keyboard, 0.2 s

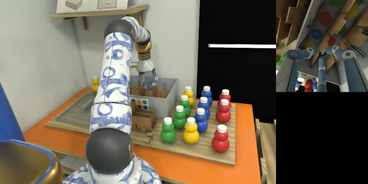R 2 458 956, 0 100 0, 39 0 92, 23, tips 0 -20 146, 16 10 146, -17 10 146. Base. Camera 617, -4 45 89, 100 9 0

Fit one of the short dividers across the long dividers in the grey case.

> a24 r12 s36 k1 l2 index 1 0 0
